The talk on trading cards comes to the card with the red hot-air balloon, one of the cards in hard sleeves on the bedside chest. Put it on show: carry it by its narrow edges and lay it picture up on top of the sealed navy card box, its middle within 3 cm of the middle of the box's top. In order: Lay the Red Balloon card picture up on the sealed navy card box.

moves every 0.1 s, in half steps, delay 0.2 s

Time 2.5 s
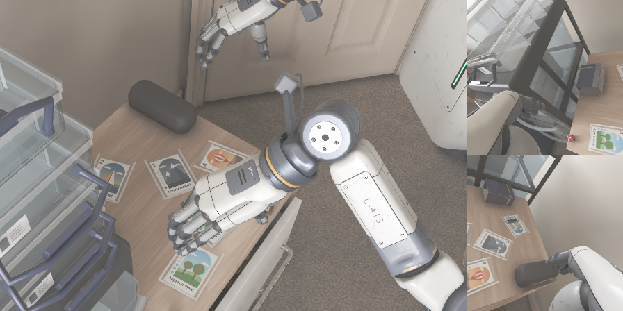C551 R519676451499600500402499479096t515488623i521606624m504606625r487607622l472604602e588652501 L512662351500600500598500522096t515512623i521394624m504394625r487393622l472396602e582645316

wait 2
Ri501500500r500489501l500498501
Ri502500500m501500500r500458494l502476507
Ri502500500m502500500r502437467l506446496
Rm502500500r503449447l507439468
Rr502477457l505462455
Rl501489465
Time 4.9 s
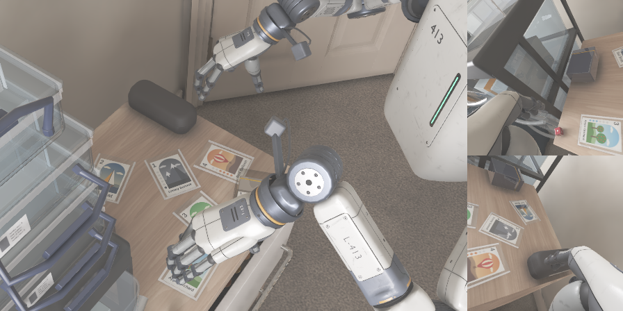C551 R519696450499600500402499479096t515488623i523606624m506606625r490540566l479539560e588672501 L512682351500600500598500522096t515512623i521394624m504394625r487393622l472396602e582665316

hold
R500502487500492500500t500509501i500492501m500491500
R499502472500480500500t500512501m500488500
R499500459500468500500t500508501i501493501m500489500
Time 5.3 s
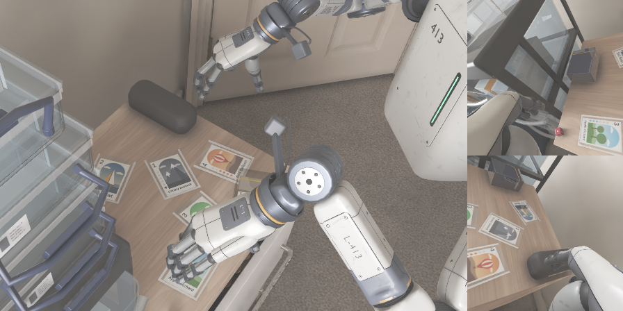C551 R519696449499600500403499476096t515490624i523603625m506604625r490540566l479539560e588672501 L512682351500600500598500522096t515512623i521394624m504394625r487393622l472396602e582665316

R498498450500458500500t500505500i501495500m500495500
R498498450500450500500t500503500i500498500m500499500
R499498452498448499500t500513501i499495501m500496500r500500498l500500498
R499500452498446499500t500504500i500499500m500498500r500500499l500500499
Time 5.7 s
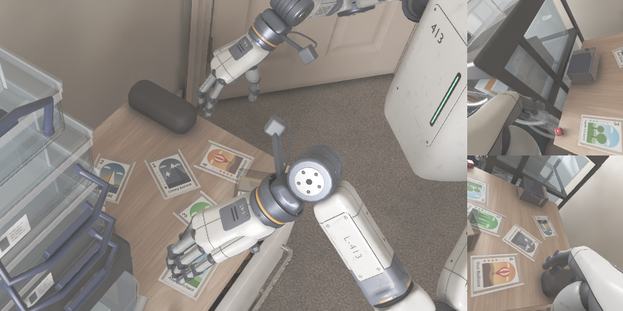C551 R519696440499600501414500449079t515500624i524594626m506594625r490540566l479539560e580671502 L512682351500600500598500522096t515512623i521394624m504394625r487393622l472396602e582665316

R498504453498448499500t500498500i500498500m500499500l501500500
R500514454497448500500m500501500r500500501
R500524457497450500500l500500501
R500540464500456500500
